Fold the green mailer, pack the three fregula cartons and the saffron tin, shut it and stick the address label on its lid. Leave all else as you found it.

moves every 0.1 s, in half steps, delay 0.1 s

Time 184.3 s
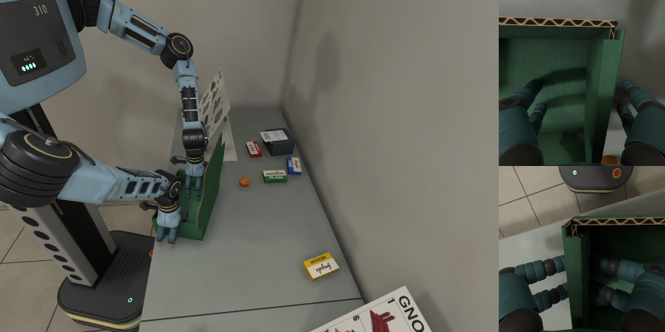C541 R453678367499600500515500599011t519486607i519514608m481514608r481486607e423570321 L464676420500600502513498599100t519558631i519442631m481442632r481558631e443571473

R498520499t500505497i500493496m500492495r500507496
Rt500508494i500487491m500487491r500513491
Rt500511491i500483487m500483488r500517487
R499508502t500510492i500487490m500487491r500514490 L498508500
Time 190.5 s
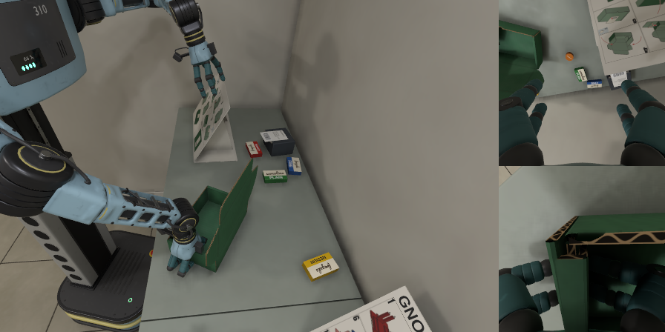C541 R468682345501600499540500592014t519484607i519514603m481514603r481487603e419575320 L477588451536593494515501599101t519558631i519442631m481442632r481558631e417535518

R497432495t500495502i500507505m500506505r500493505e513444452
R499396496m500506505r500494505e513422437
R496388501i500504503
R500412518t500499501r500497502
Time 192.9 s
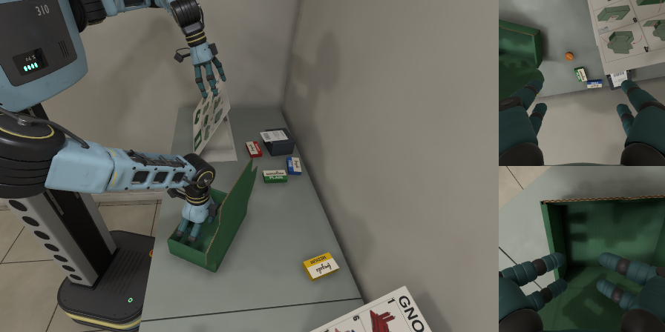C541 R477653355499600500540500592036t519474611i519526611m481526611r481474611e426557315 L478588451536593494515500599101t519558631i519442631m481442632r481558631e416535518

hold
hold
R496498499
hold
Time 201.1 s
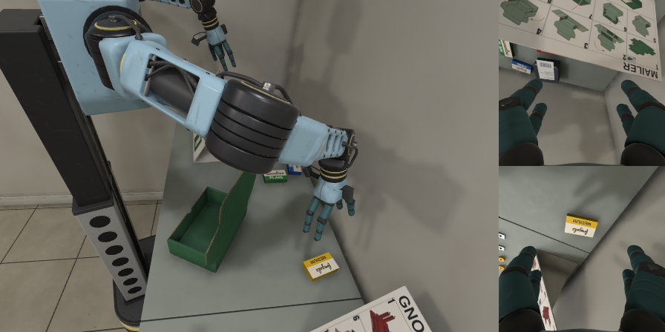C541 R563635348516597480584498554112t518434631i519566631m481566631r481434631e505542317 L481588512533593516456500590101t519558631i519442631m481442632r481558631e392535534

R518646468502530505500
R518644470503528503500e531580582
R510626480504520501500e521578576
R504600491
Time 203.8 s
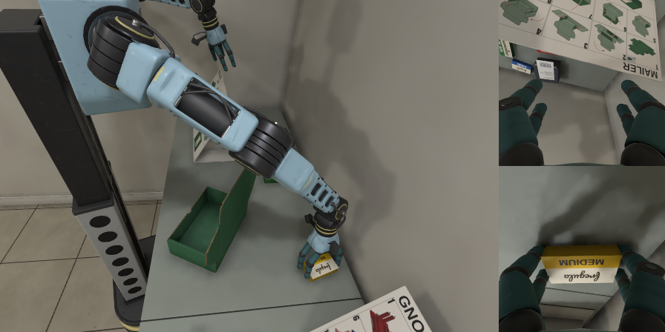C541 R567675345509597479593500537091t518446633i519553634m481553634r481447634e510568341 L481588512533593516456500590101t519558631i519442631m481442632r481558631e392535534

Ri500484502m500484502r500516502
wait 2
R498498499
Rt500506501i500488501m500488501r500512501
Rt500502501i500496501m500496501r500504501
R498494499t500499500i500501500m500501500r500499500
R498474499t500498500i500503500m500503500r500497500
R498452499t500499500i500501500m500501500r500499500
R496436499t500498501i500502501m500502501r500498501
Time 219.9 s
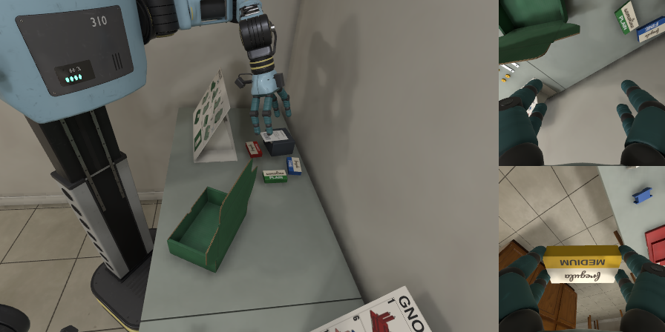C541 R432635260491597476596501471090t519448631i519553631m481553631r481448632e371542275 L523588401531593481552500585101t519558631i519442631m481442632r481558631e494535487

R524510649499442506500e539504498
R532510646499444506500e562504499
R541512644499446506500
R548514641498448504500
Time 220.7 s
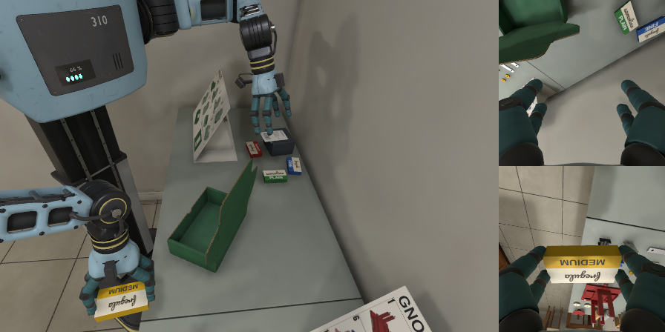C541 R448639309504596472593507536090t519448631i519553631m481553631r481448632e400546279 L524588401531593481552500585101t519558631i519442631m481442632r481558631e494535487

R560516633507450500500e602526553
R563516630507450500500e597524560
R569518628506450498500
R572518626506450498500
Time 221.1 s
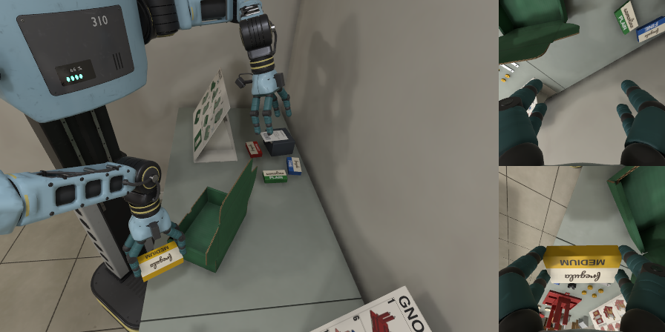C541 R460643333511597477578505562090t519448631i519553631m481553631r481448632e418551289 L524588401531593481552500585101t519558631i519442631m481442632r481558631e494535487

R575518624506450498500
R578518621506450498500
R580518620508450497500e564522589
R582520619508450497500e556524595
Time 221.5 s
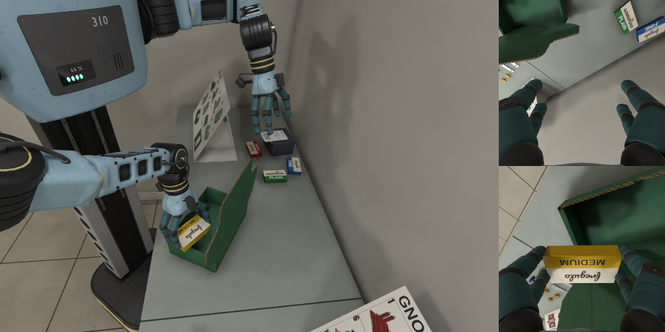C541 R474646354517597484556503583090t519448631i519553631m481553631r481448632e431556305 L524588401531593481552500585101t519558631i519442631m481442632r481558631e494535487

R577518612506452498500e547520592
R553510578506468498500
R524504539503484498500
hold
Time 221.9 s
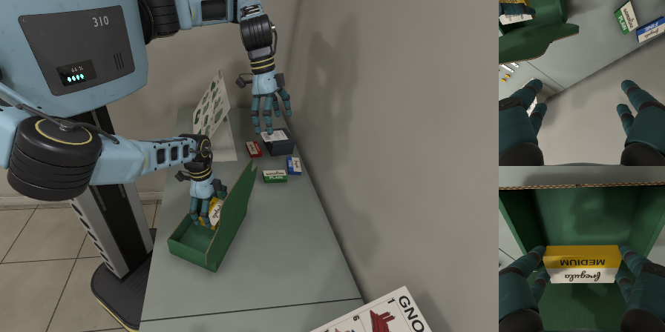C541 R484649370520598491537501593090t519448631i519553631m481553631r481448632e437559317 L524588401531593481552500585101t519558631i519442631m481442632r481558631e494535487

hold
hold
R499498498502500499500
hold
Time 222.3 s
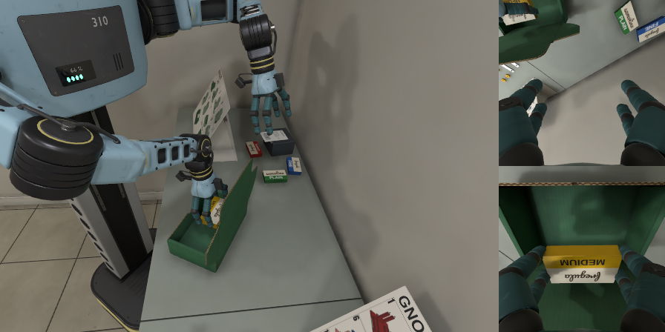C541 R485649370521597492537500593090t519448631i519553631m481553631r481448632e437559317 L524588401531593481552500585101t519558631i519442631m481442632r481558631e494535487

R509510496
R526532488
R534556485
R529574488
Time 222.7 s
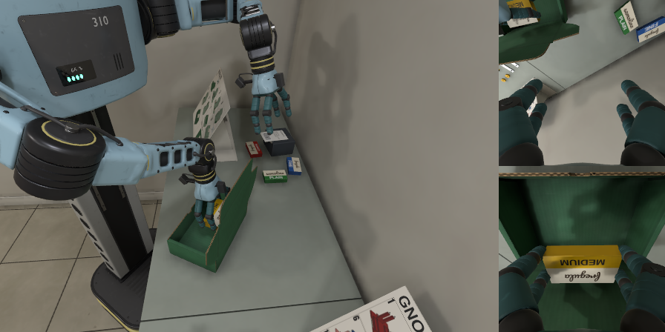C541 R488654369521598492537500593090t519448631i519553631m481553631r481448632e437562320 L524588401531593481552500585101t519558631i519442631m481442632r481558631e494535487

R517582492
R505586496
R499578498
R497562500e479548536
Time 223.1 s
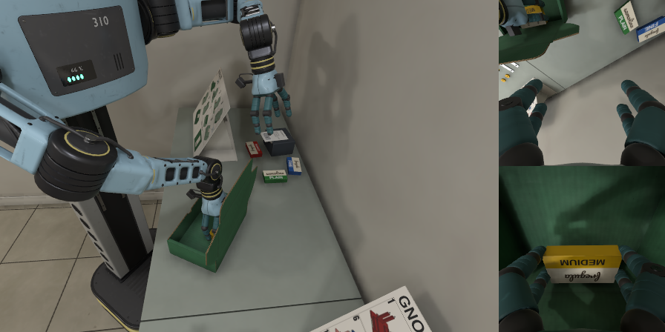C541 R491669368520598492537500593090t519448631i519553631m481553631r481448632e435572327 L524588401531593481552500585101t519558631i519442631m481442632r481558631e494535487

R496540501t500508501i500489501m500489501r500510501
R496520498t500499500i500501500m500501500r500501500
R496508498t500498500i500502500m500502500r500498500
Rt500496500i500504500m500504500r500496500
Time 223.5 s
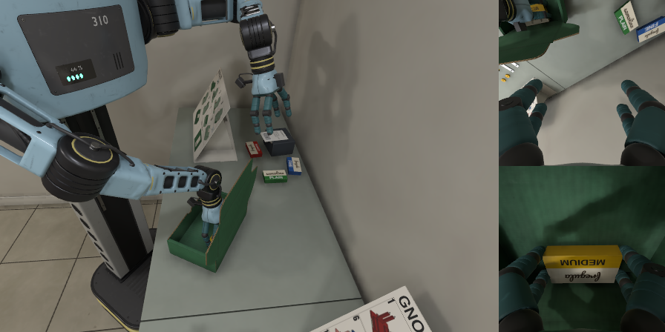C541 R491674368521598492537500593093t519446631i519556631m481556631r481447631e433576330 L524588401531593481552500585101t519558631i519442631m481442632r481558631e494535487

Rt500489500i500510500m500510500r500489500
R497498500t500487500i500511500m500511500r500488500
Rt500491500i500508500m500508500
Rt500497500i500503500m500503500
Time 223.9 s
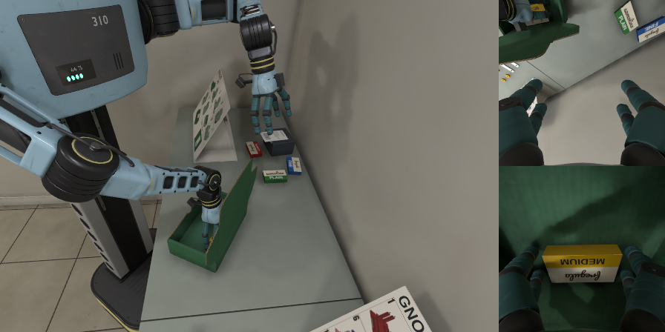C541 R491674368521597492537500593112t519434631i519566631m481566631r481435632e433576330 L524588401531593481552500585101t519558631i519442631m481442632r481558631e494535487

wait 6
R496500498
hold
hold
hold
R497478500
R494458499
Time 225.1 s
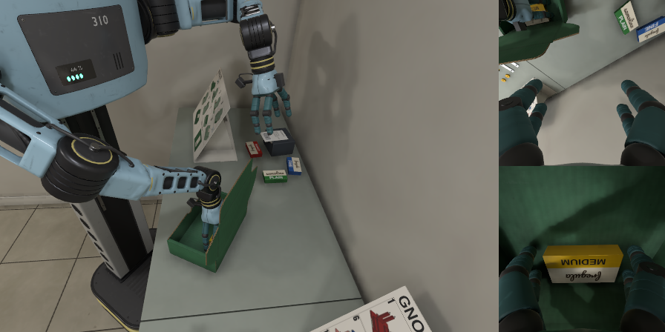C541 R491674368521597492537500593112t519434631i519566631m481566631r481434631e433576329 L524588401531593481552500585101t519558631i519442631m481442632r481558631e494535487

R485434504
R473418508 L500504503500498500500t500503500i500497500m500497500r500503500
R467408510e511450452 L518532527501488502500
R464406505e510446453 L538562554502476506500t500506500i500494500m500494500r500506500
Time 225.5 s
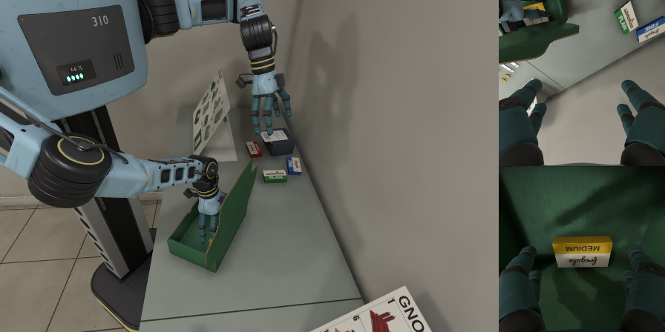C541 R487661369522597492537499593112t519434631i519566631m481566631r481434631e435569321 L525590402531593481551501586105t519561631i519440631m481440631r481560631e494535487

R462398476497504500500 L552584573503468508500t500505500i500494500m500494500r500506500
R460390440499506498500 L557594582503466508500t500504500
R460384413498506497500 L558596584504472505500
R457382400498506497500 L557596582502478503500
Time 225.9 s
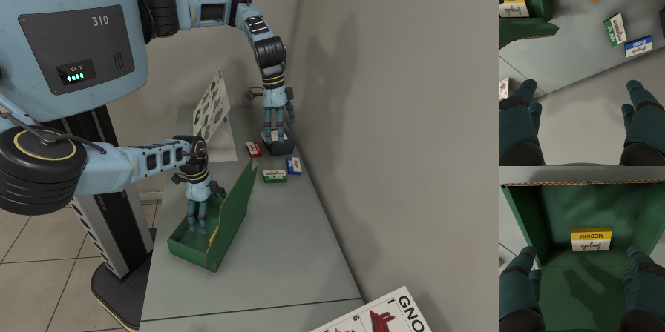C541 R481642361523597491539499592112t519434631i519566631m481566631r481434631e432557306 L535606416529595488534501594112t519566631i519434631m481434631r481566631e490539491

R456384395498506497500 L556596581502490499500
R454390392498508497500e427420410 L555598584500500497500
R454398385495508496500 L554600585502500499500
R452408379495508496500 L552602583500494500500
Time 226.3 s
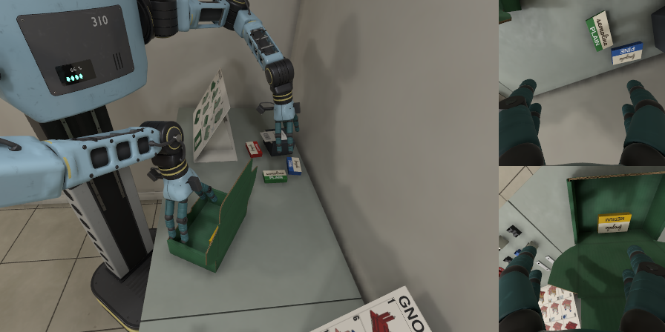C541 R474623342526596489542499591112t519434631i519566631m481566631r481434631e419543289 L545623430528595490530501595112t519566631i519434631m481434631r481566631e488541493

R450416373495510496500 L550604583501486502500
R449422368496510495500 L547604580501480504500
R448424367496510495500 L546604581502476506500
R447422370496508495500 L546604581503472508500e540528447
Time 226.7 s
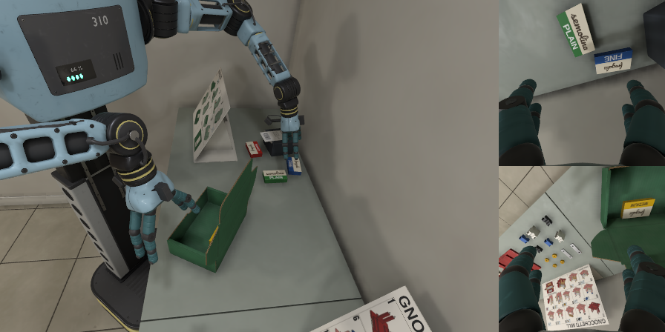C541 R465608320529595486547499588112t519434631i519566631m481566631r481434631e396535277 L554642444526596493520502598112t519566631i519434631m481434631r481566631e492545489

R444420372495508496500 L546604581505470506500
R442420373495510496500 L545602576504472505500
R441420374495510496500 L530596553502480503500
R443424380496510495500 L515586526
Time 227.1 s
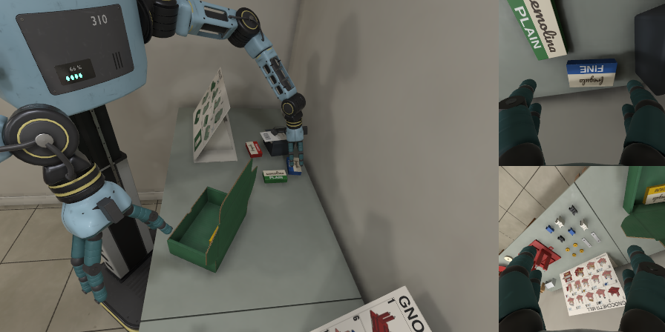C541 R456594298531593482551499586112t519434631i519566631m481566631r481434631e370533275 L561660457522598498504501600112t519566631i519434631m481434631r481566631e498553478

R458446417 L503556508
R476472455 L498528501
R491490484497502500500
hold
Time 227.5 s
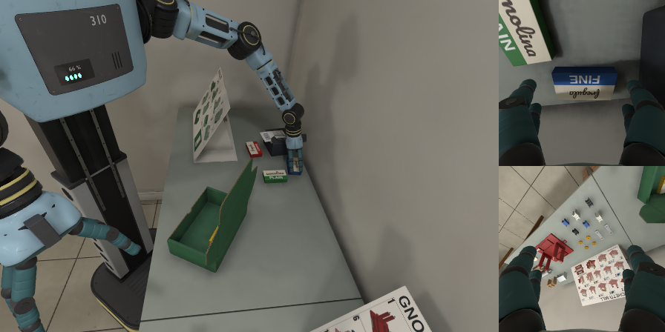C541 R451588287532593481553499585112t519434631i519566631m481566631r481434631e360534277 L562668458522598499503500600112t519566631i519434631m481434631r481566631e499558474

hold
hold
hold
L499496498
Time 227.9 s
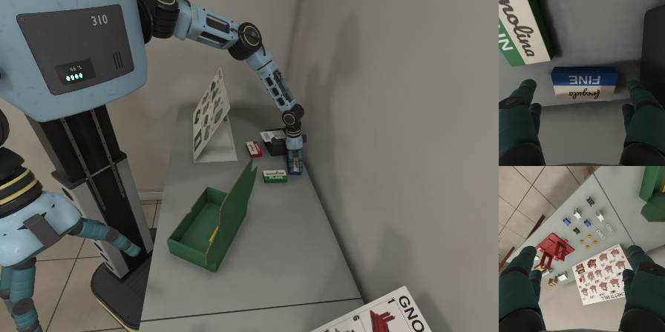C541 R451587287532593480554500584112t519434631i519566631m481566631r481434631e360534277 L562668458522597499503500600112t519566631i519434631m481434631r481566631e499558473

hold
hold
L499498498
hold
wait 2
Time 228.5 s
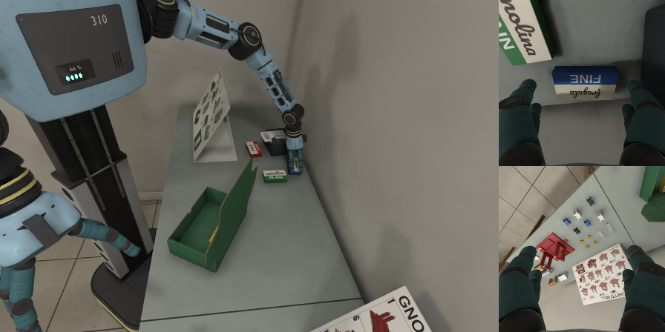C541 R451587287532593480554500584112t519434631i519566631m481566631r481434631e360534277 L562668458522597499503500600112t519566631i519434631m481434631r481566631e499558473

L498506507
L498514511
L499522508500498500500
L498526504
L498526501
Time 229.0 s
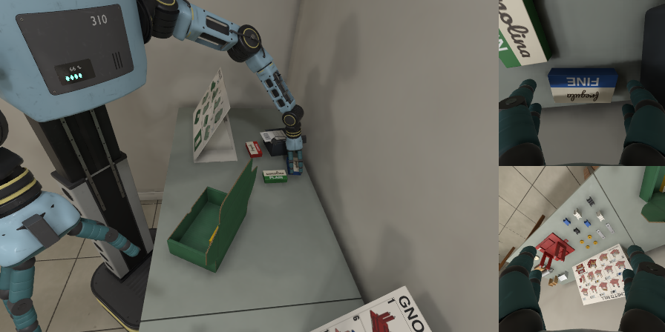C541 R451587287532593480554500584112t519434631i519566631m481566631r481434631e360534277 L562671459522598499502500600112t519566631i519434631m481434631r481566631e499562471

L498526501
hold
L497508500
hold
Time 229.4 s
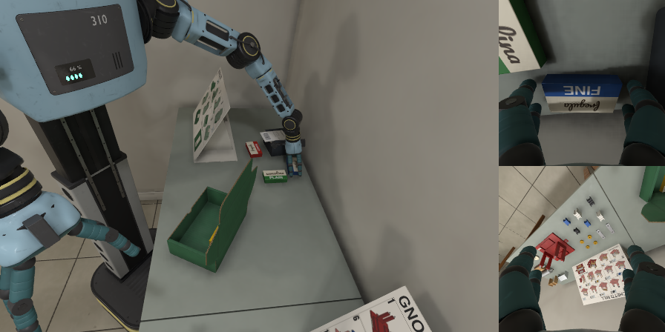C541 R451587287532593480554500584112t519434631i519566631m481566631r481434631e360534277 L563675459522598499502500600112t519566631i519434631m481434631r481566631e499565469

Lt500494500i500506500m500506500r500493500
Lt500488500i500512500m500512500r500487500
Li500512500
Lt500489499i500511499m500510499r500488500
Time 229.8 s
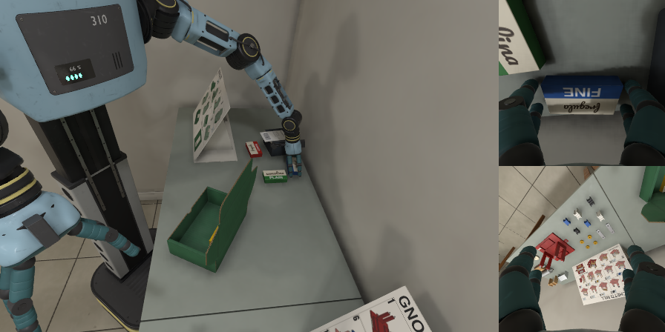C541 R451587287532593480554500584112t519434631i519566631m481566631r481434631e360534277 L562675459522598499502500600101t519558632i519441632m481441632r481558631e498565469

Lt500496500i500509500m500509499r500495500
Lt500499500i500501500m500499500r500499500
Lt500495501i500509502m500508502r500491501
Lt500488502i500517503m500515503r500482502
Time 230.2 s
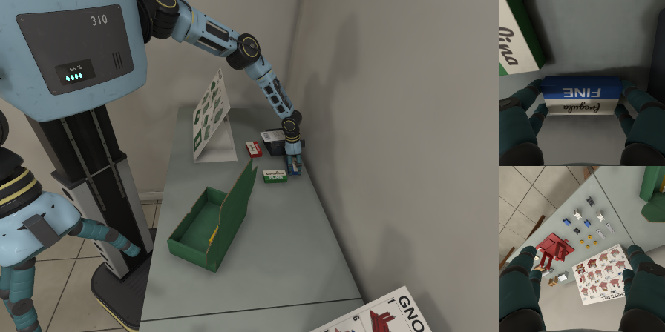C541 R451587287532593480554500584112t519434631i519566631m481566631r481434631e360534277 L562675459522598499502500600093t519554631i519445631m481445631r481554631e499565469

Lt500485501i500524502m500523502r500476501
hold
hold
L498482501
L498464501
